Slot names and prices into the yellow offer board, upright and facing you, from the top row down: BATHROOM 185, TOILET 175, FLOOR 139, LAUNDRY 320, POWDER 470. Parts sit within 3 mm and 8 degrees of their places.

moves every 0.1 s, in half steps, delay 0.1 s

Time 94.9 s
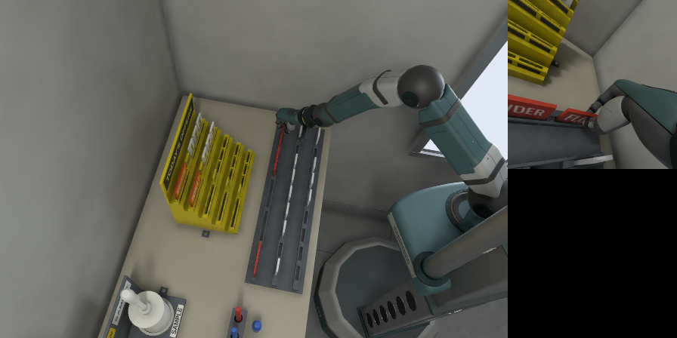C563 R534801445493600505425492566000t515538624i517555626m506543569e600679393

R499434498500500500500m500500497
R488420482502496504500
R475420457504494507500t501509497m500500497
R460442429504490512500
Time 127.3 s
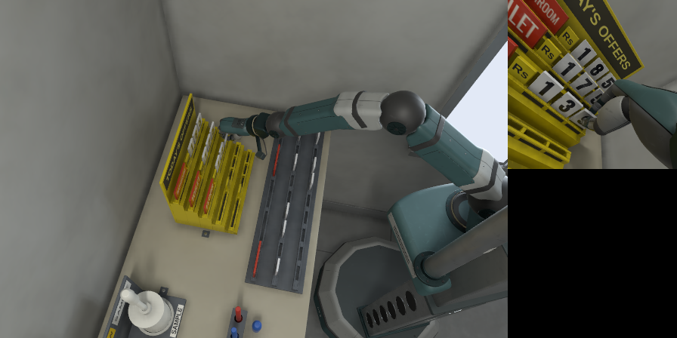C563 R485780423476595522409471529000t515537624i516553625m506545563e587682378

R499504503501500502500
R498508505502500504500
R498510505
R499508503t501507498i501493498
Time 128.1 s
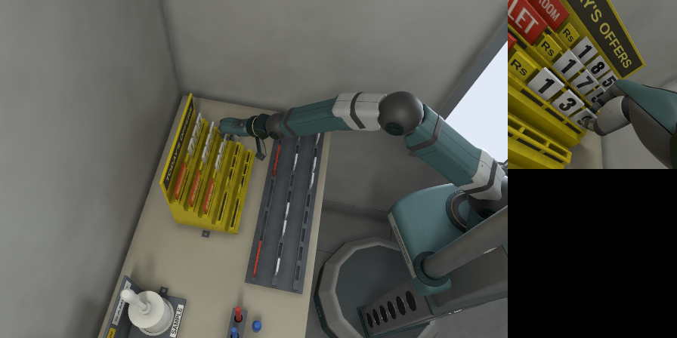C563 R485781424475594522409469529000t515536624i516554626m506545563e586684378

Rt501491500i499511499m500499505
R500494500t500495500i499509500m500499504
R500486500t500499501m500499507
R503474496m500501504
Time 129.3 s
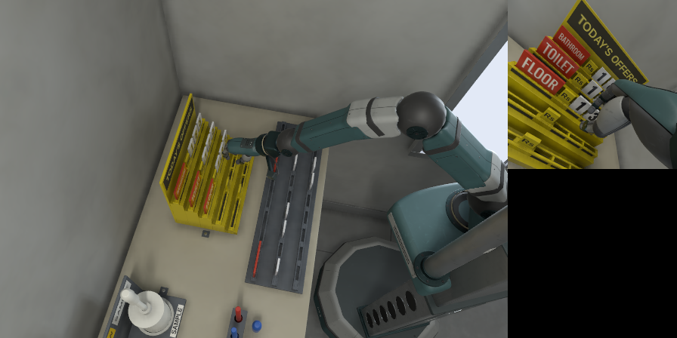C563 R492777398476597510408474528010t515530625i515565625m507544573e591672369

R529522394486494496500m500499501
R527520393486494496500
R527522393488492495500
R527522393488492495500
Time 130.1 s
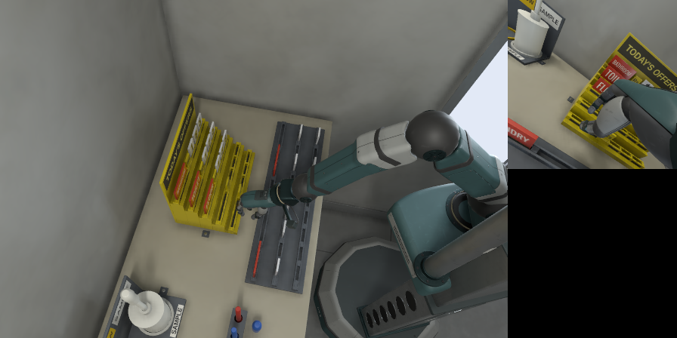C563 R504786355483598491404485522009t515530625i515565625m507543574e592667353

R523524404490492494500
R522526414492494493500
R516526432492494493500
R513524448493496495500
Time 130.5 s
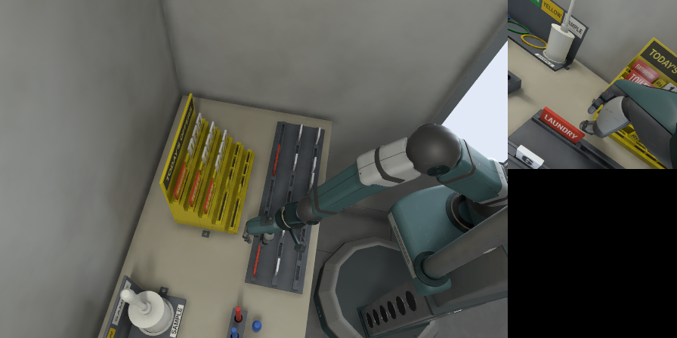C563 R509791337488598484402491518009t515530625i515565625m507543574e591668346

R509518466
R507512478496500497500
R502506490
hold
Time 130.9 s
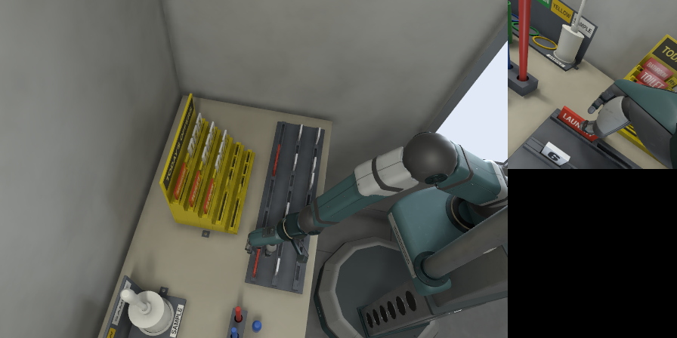C563 R510794330491598481402494517009t515530625i515565625m507543574e589670342

hold
hold
R502508499
R502520499t500506500i500497501
R500530500
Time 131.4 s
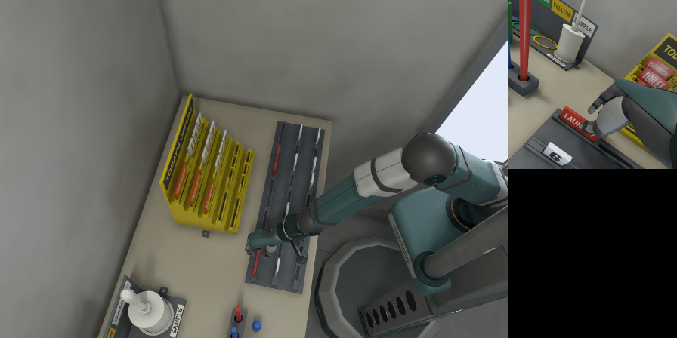C563 R510795330491598481402494517009t515530625i515565625m507543574e589670342

R500534500t500506499i500496500
R501528502t500506500i501493500
R501518502
R500508500t500504500i501494500
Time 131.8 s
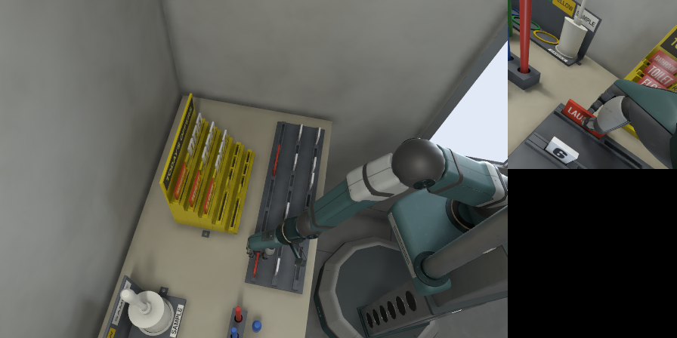C563 R510802330491598481402494517000t516538625i516559626m507543574e585674342

Ri500495500
Rt500505498i501494498
Rt500509497i501491496m500500497
Rt501511496i502489495
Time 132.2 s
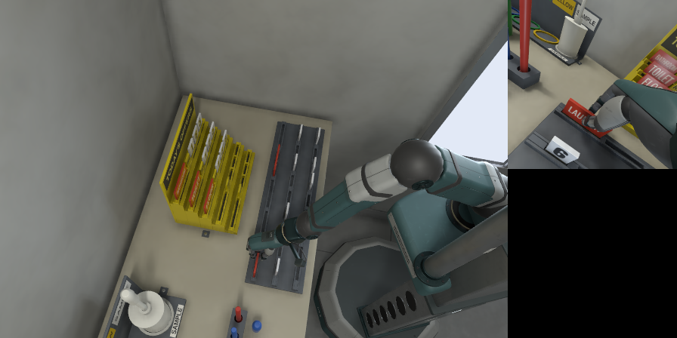C563 R510802330491598481402494517000t516539625i516556626m507543574e585675342

R500498500m500500497
R500486500t501511496i502489496m500500497
R500470500m500500497
R501450502m500500497
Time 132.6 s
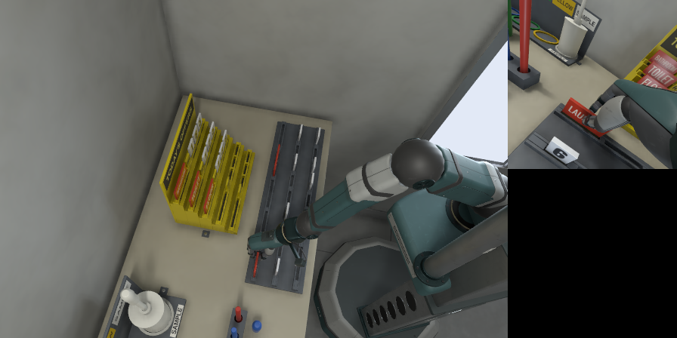C563 R510801330491598481402494517000t516540624i516556626m507543570e585675342

R500434504501500502500
R494422523502502508500m500500497
R484422547504504516500
R476448578506508524500m500500497
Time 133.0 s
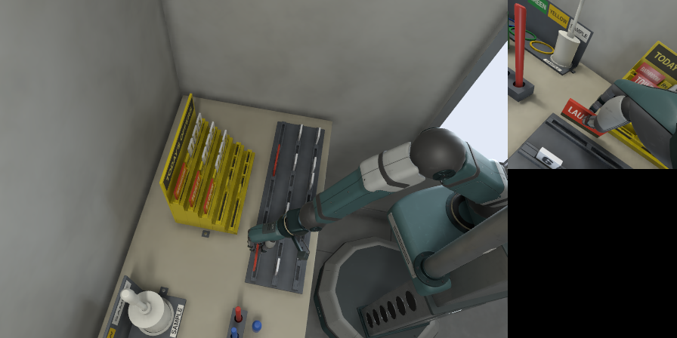C563 R509787333487598482402490518000t515540624i516556626m507544566e592667343

R469478598508512532500
R465496609510514536500
R464498607512512535500m500501498
R464500598514512531500
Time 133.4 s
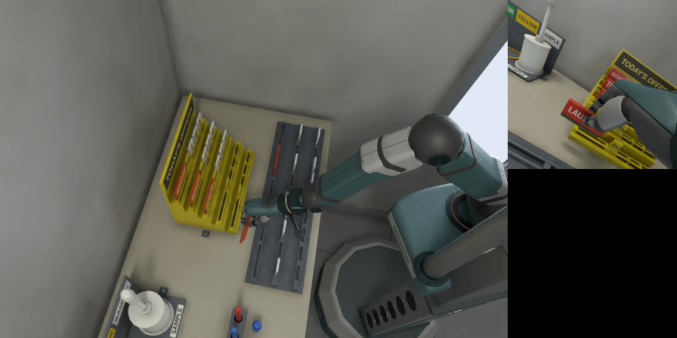C563 R502782353465593490408468524000t515540624i516556626m507544564e593666350

R461502584512510527500
R457506559509506520500
R456510537508504514500
R467510520
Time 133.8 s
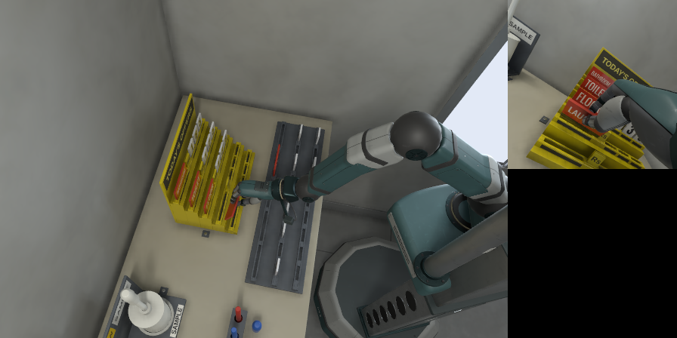C563 R493782368449586499417451526000t515540624i516556626m507545563e587673357

R479506511503500505500
R491504505
R496504502
hold
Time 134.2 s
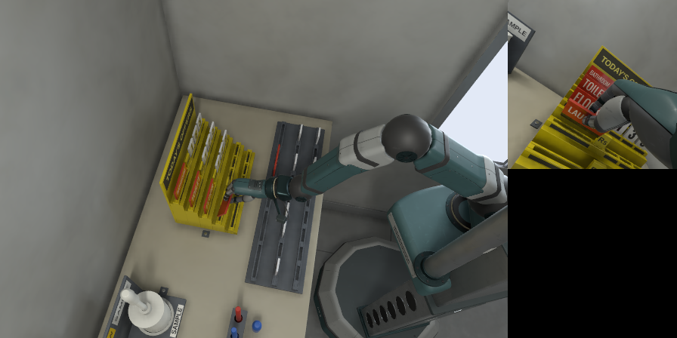C563 R489784370447585501418448525000t515540624i516556626m507545563e584678358

R502502499
hold
hold
hold
R503506496508496498500
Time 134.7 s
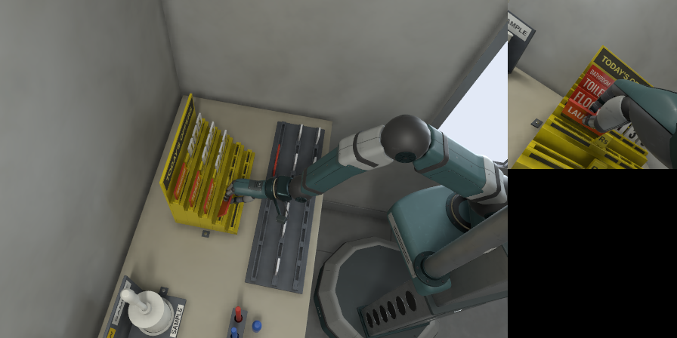C563 R489784370447585501418448525000t515540624i516556626m507545563e584678358

R504512491514492497500
R505514493
R504510495
R502506495500498500500
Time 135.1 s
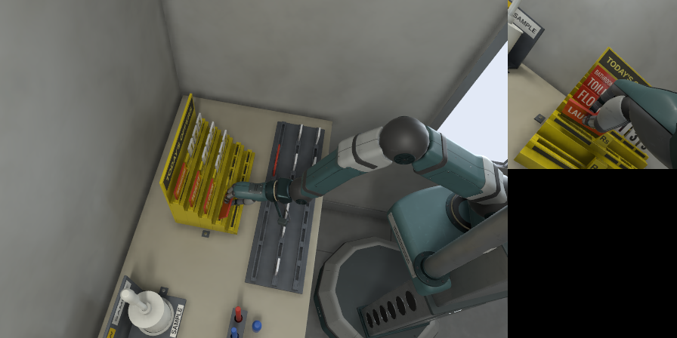C563 R489786369448585504417448519000t515540624i516556626m507545563e583679358

R499504489501498497500
R494500492498498488500
R490498498498500479500
R488496502495500473500
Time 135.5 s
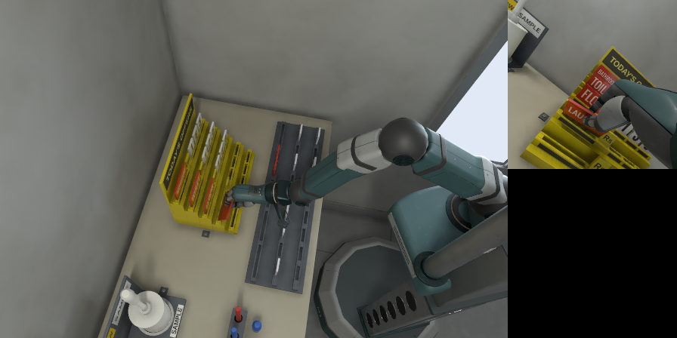C563 R489787367451587504415451518000t515540624i516556626m507545563e583679357

R488498502496500471500
R489498501496500471500
R489498501497500472500
R488502504
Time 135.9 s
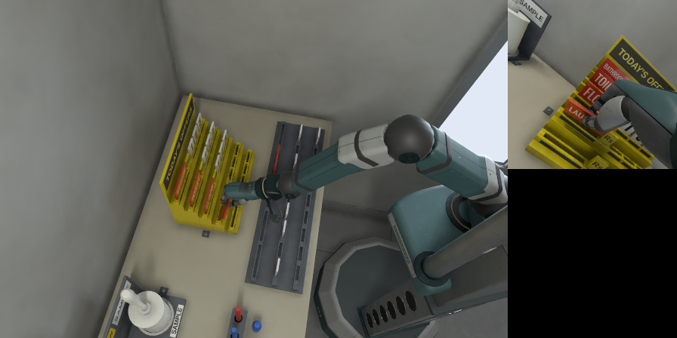C563 R487787368468595501407469520000t515540624i516556626m507545563e585676357

R487506505499500498500
R490510503500500504500
R494510501501500506500t503511497
R497510504501500506500
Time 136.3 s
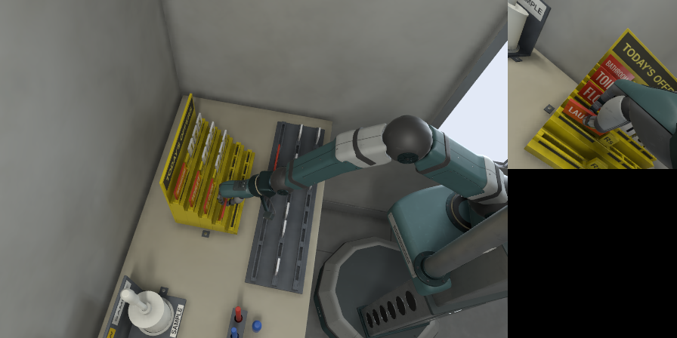C563 R485788369474596500406474520000t515540624i516556626m507545563e584678357

R501508506500502504500
R500506504
R501504502501500502500
R500502500
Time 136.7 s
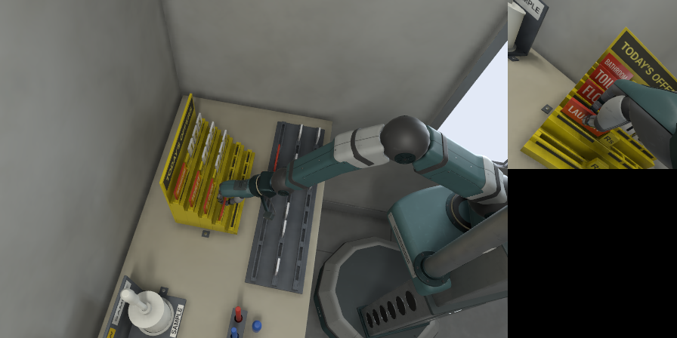C563 R485789370471596500406472521000t515540624i516556626m507545563e583679358

hold
hold
R498504501499500503500
R497508504500500504500
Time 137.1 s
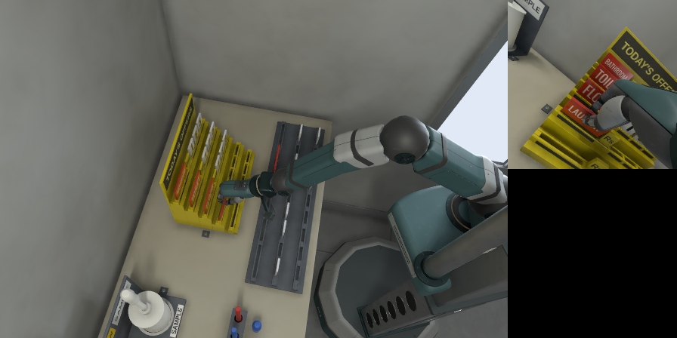C563 R485789370471596501407471521000t515540624i516556626m507545563e583679358

R497510504
R498510501501500502500t502508497i501491497
R500504500t500502499i500497499
Rt500498500i500501500
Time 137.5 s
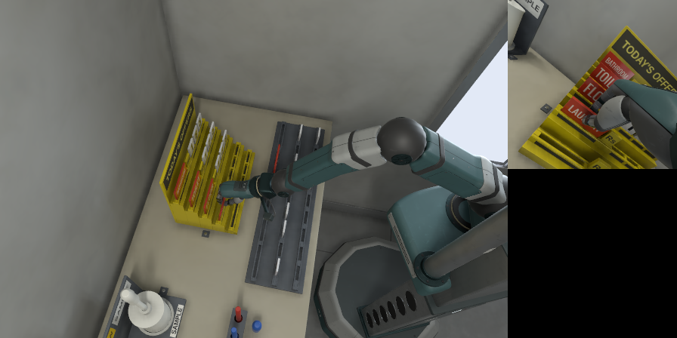C563 R484790370469595501407469521000t516541624i516557626m507545563e582680358

R500498500t500496500i500502499
R500496500t500495500i500504499
R501494502t500490500i499508499m500499505
R501492502t500492500i499507500
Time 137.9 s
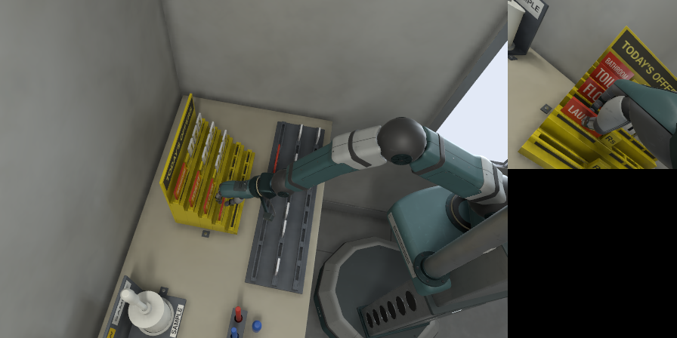C563 R484790370469595501407469521002t515536624i516560625m507545563e582680358

R500484500i500503500m499499508
R503474501
R521462505502500499500i500499500m500501504
R542458514504500495500m500500502
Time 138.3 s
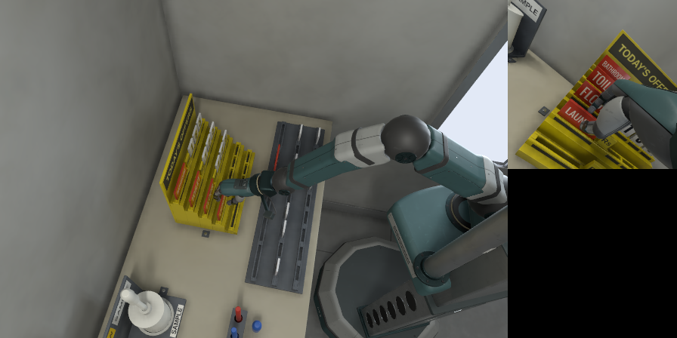C563 R485786370469595501407469521010t515529624i516566625m506543571e584678358

R571476523508500494500m500500502
R591498531509500491500m500500502
R603512536510500490500
R604514538510500490500
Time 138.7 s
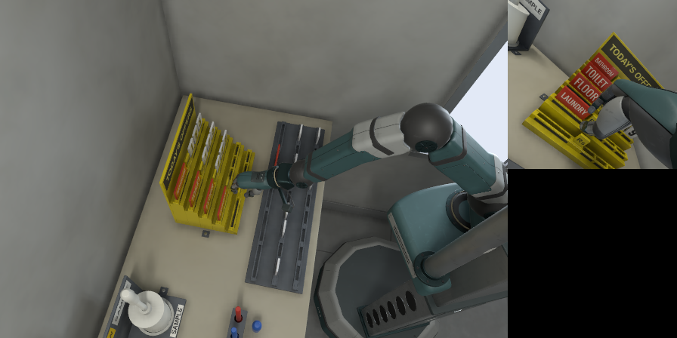C563 R500783376473596506406472519010t515529624i515565625m506543573e591669359

R604516538510502490500
R604516538510502488500
R605516539510504488500
R605514539510504488500
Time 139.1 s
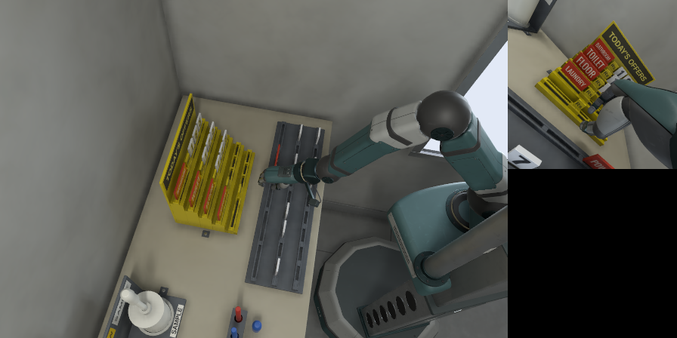C563 R522786383480597514404478518010t515529624i515565625m506543574e598663362

R603514540510504488500
R600516539509504486500
R593518534507506487500
R582518531506506490500
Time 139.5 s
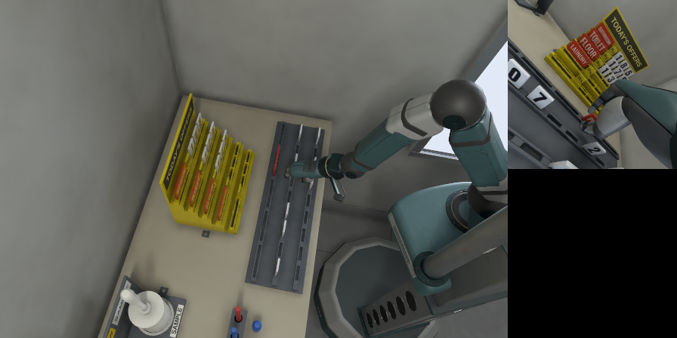C563 R543789390488597520403484520010t515529624i515565625m506543574e604659366

R566522526505504493500
R552522520503504494500
R535520515503502494500
R519512510
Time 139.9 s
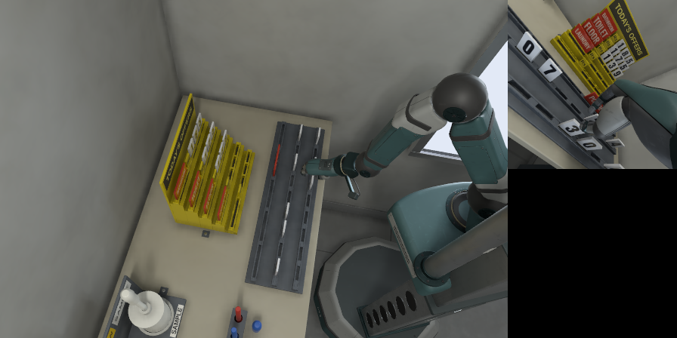C563 R556793395494597523403488523010t515529624i515565625m506543574e606659370

R510506506
hold
hold
hold
R500510500
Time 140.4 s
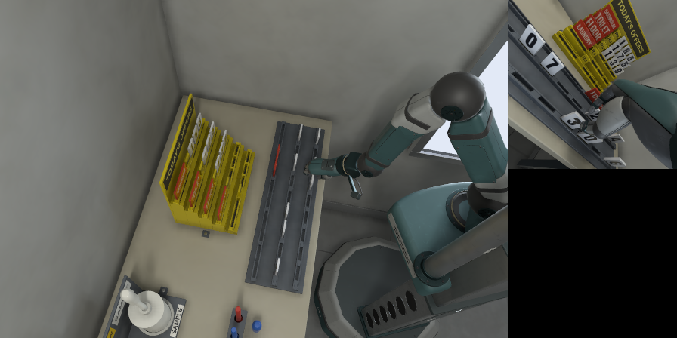C563 R557794396495597524403489522010t515529624i515565625m506543574e606660372

R500520500t500504500i500496500
R500530500
R498532501t500504500i500496500
R500528500t499504500i500496500
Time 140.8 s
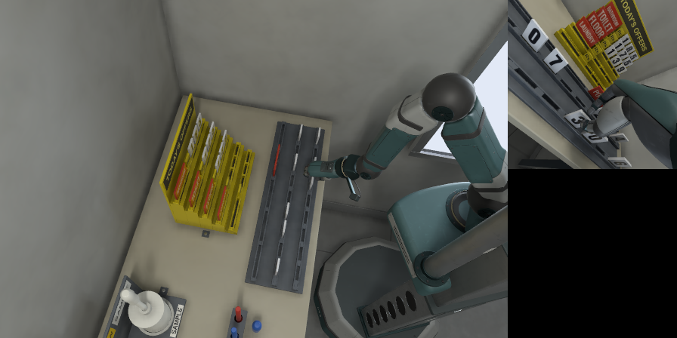C563 R557799396495597524403489522005t516532624i515562625m506543574e603662373

R500518500i500496500
R500508500t500504500i501496500
R500504500t500504500i500495500
Rt500504500i500495500
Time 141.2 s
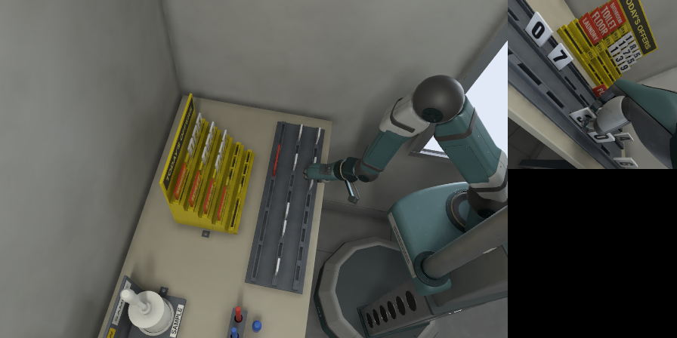C563 R557802396495597524403489522000t515537624i516557625m506543574e599666375

Rt500501500i500497500
Rt501503499i501496498
R500498500t501507497i501493497m500500497
R500488500t501510496i502491496
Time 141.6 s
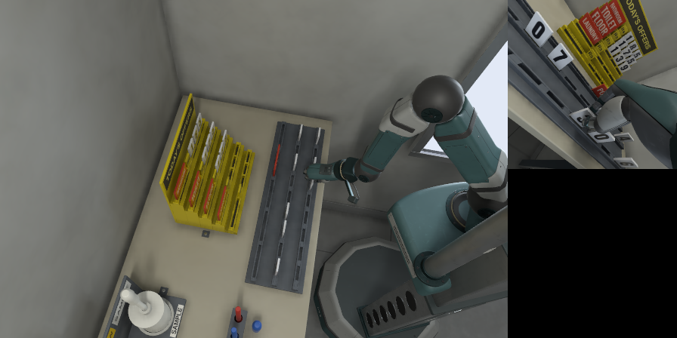C563 R557802396495597524403489522000t515537624i516555625m506543574e599666375

R500474500m500500497
R502458499t501510497m500500497
R500442500i501491497m500500497
R487426500499500503500m500500497
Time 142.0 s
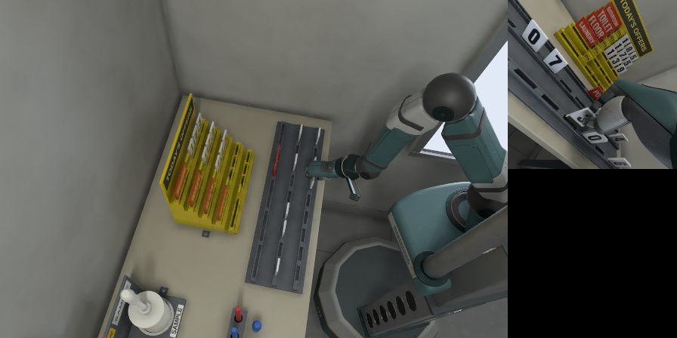C563 R557796396495597524403489522000t515539624i517555625m506544569e603662373

R469420501499500507500
R437442502500500513500t501509497m500500497
R411472502500500521500
R394494502500500525500
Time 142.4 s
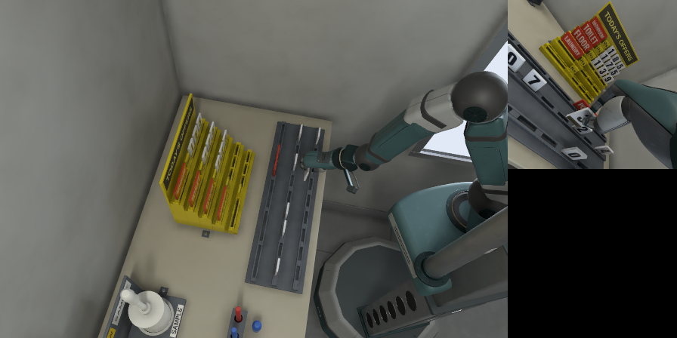C563 R548783396488596524404483522000t515539624i516555625m507544566e612654367

R394498500499500528500m500501497
R395498499499500528500
R395498499498500526500
R394500500496500527500
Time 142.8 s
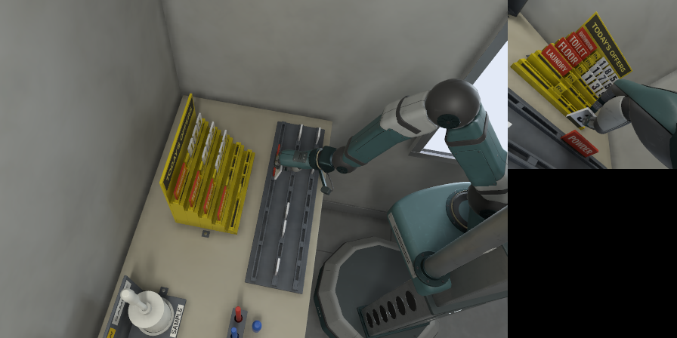C563 R526782397471593523409466523000t515539624i516555625m507545563e603661368

R398500500496500527500
R409502503497500524500
R419504505497500520500
R435508505497500515500
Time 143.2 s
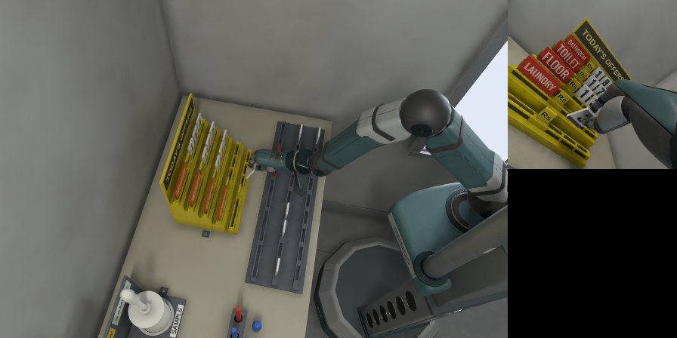C563 R506782397456588521416452524000t515539624i516555625m507545563e593670369

R451510506498500510500
R469508505499500507500
R481506503
R492504502
